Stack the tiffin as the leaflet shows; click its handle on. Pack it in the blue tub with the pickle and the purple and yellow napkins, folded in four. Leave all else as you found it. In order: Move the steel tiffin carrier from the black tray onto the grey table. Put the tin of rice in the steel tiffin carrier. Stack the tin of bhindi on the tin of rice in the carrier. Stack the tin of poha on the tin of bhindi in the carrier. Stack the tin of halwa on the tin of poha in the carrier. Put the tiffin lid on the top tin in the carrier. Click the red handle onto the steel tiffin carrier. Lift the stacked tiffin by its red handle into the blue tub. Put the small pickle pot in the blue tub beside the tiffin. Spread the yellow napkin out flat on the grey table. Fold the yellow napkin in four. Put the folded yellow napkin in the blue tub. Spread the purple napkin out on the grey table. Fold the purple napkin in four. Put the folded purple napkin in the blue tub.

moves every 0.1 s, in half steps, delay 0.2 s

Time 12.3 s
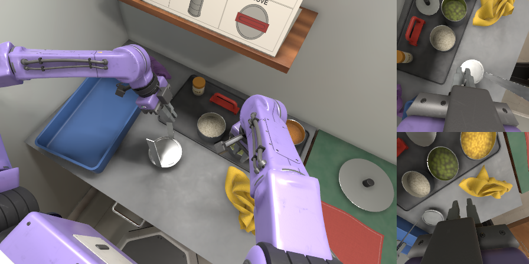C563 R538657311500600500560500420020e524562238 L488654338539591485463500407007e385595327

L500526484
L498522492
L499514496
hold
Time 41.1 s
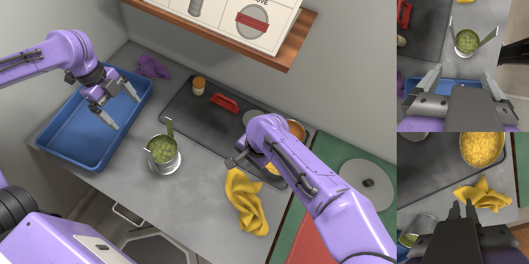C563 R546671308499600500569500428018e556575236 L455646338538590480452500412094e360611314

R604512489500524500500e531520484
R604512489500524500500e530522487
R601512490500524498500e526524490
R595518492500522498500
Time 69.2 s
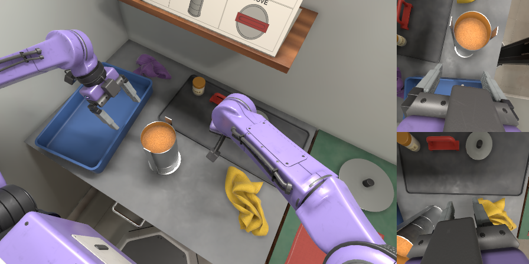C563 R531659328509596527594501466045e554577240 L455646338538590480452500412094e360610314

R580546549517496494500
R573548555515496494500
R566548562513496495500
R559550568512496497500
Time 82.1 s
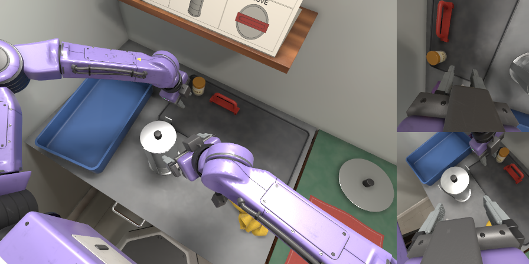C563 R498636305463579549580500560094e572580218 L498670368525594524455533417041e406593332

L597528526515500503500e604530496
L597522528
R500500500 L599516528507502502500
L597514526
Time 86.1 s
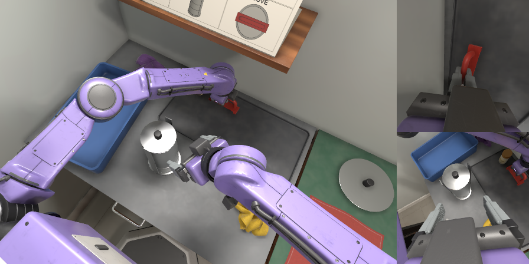C563 R500635304460579547576500564094e576584214 L535683379523591534449541424012e449611326

L450472421498520500500e426444516
L448474422498520500500e429454513
L449472424499520502500e430458508
L452468427499520502500e433464506
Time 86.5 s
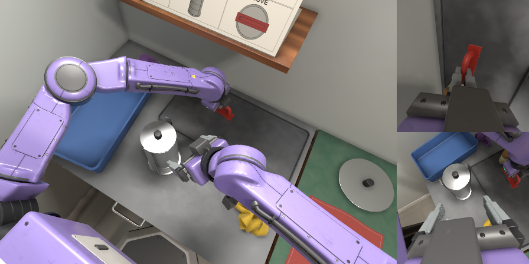C563 R500635304460579547576500564094e576584214 L528677368526591532442542430012e437600330

L456460435499522502500e437468503
L460446446498526500500e436470501
L464434459498528500500e436474499
L469424473498532500500
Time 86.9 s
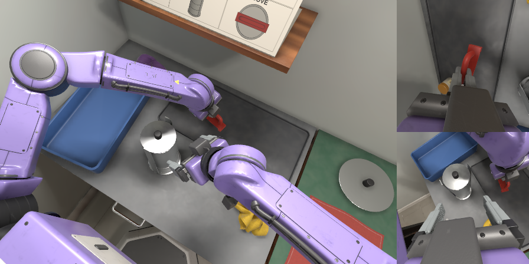C563 R500635304460579547576500564094e576584214 L520672356529591529434541437012e426593331

L473416480498532500500
L475410483500534500500
L476408485500534500500
L474408486500534502500e453492495
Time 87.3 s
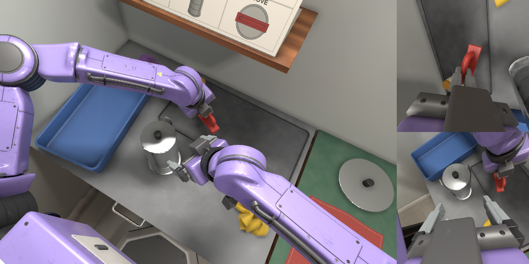C563 R500635304460579547576500564094e576584214 L515661350534591523425541448012e415589330

L474410486500534502500
L474412486499536502500
L472418484498536500500
L468432479498536500500
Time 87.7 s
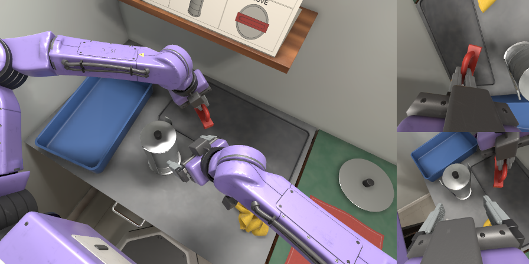C563 R500635304460579547576500564094e576584214 L510645347537591517416541464012e407587329

L462446472500538500500
L457468465500540500500
L451482460500540500500
L449494457498540500500
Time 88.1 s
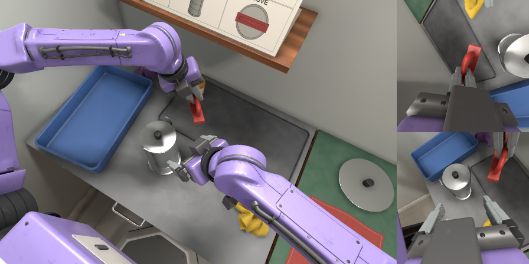C563 R500635304460579547576500564094e576584214 L505634344540591508411541482012e400587328

L446500455498540500500
L446502455498542500500
L446502455500542500500e454530497
L446500453500542500500e455530494
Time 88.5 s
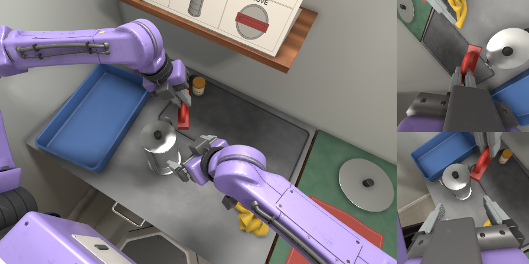C563 R500635304460579547576500564094e576584214 L497631337541591499409541502012e392589327

L446502455499540502500e457528494
L449506457499540502500
L455508459499536502500
L464512463498532500500
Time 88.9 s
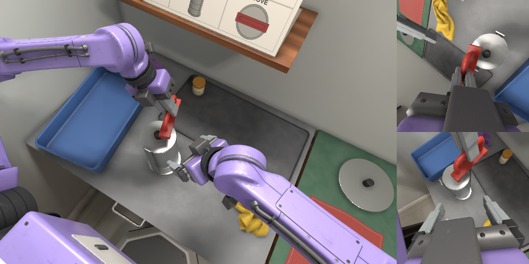C563 R500635304460579547576500564094e576584214 L489632331540591491411541521012e384594326

L472514470500526500500
L481512480500518500500
L489510486500512500500
hold
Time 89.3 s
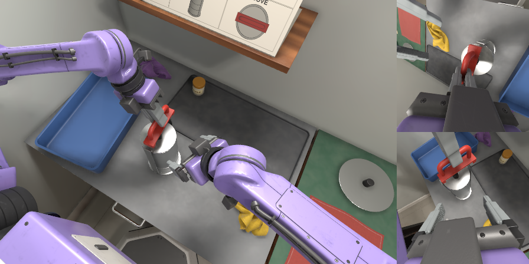C563 R500635304460579547576500564094e576584214 L482633324537591483418541539012e379597325

L497502497
hold
hold
hold
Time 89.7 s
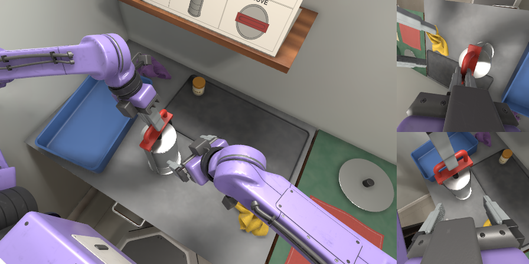C563 R500635304460579547576500564094e576584214 L480635322536591481420541544012e378598325

L500502500
L500506500
L500508500
L500508500
L500506500
L500506500
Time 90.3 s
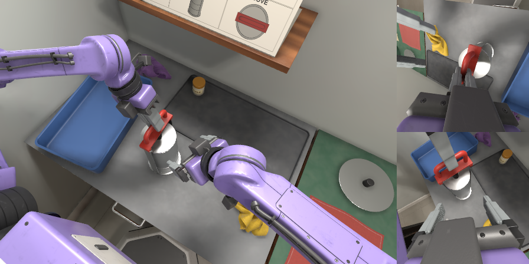C563 R500635304460579547576500564094e576584214 L480635322536591481420541543012e378599325

hold
L500504500
L500504500
L500506500
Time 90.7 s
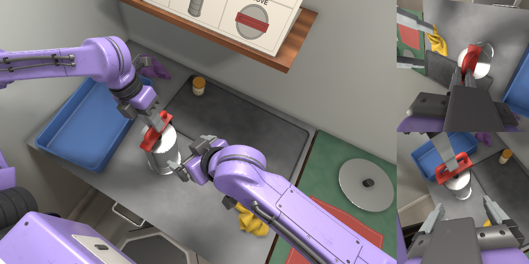C563 R500635304460579547576500564094e576584214 L480636322536591481420541543012e378599325

hold
L500508498
hold
L500500500
hold
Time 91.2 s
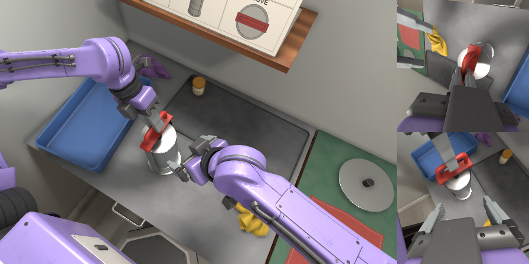C563 R500635304460579547576500564094e576584214 L480637322536591480420541543012e378599325

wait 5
L500502500
L500504500
L500506500
hold
hold
hold
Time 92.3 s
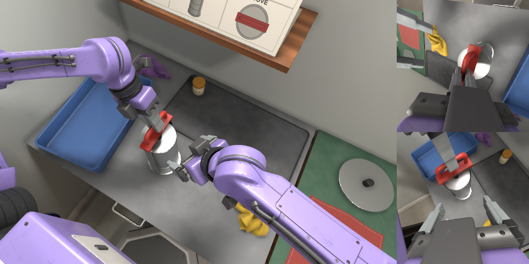C563 R500635304460579547576500564094e576584214 L480637322536591480420541543012e378599325

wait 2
L502506500
L501506498
L500506498
L498506499
hold
L498506500
hold
L500506502
L500506502
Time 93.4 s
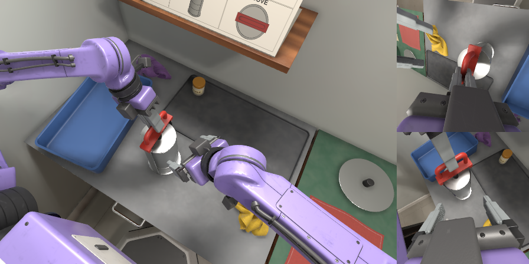C563 R500635304460579547576500564094e576584214 L480637322537591480420542543012e377599325

L501506504
L502506501
hold
L504506501
hold
L506506499
L503506497
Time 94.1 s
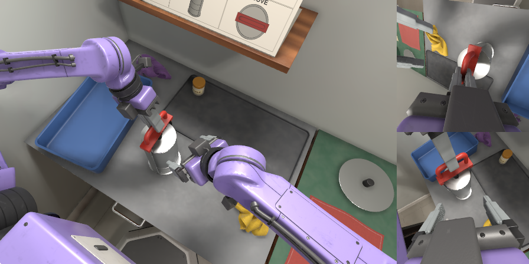C563 R500635303460579547576500564094e576584214 L480637322536591480420541543012e378599325

hold
L499508496
L499506496
L499506494
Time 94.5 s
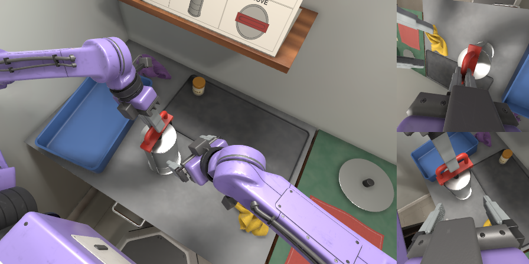C563 R500635304460579547576500564094e576584214 L480637322536591481420541544012e378599325

L497506495
L495506497
L494506501
hold
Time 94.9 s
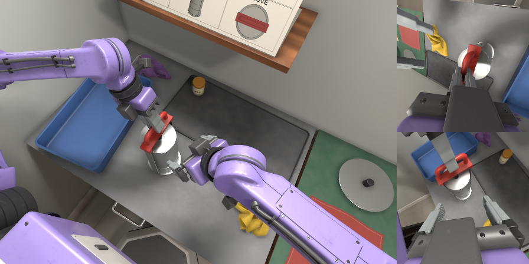C563 R500635304460579547576500564094e576584214 L480637321537591481420541543012e377599325

L495506503
L499506502
hold
hold
hold
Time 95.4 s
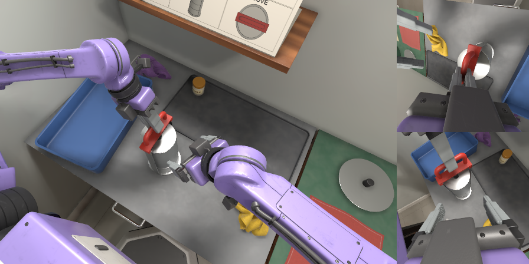C563 R500635303460579547577500564094e576584214 L480637321537591481420542543012e377599324

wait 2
L499506506
L498506509
L498506511
L500506510
L503506503
L502506500
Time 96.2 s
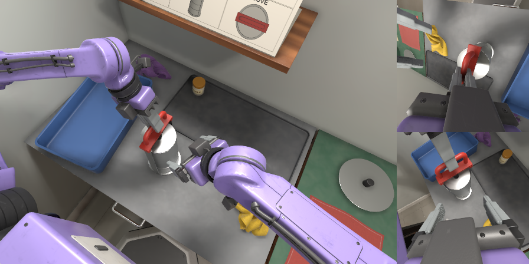C563 R500635303460579547576500564094e576584214 L480637322537591480420541544012e377599325

hold
L502506500500502502500
hold
hold
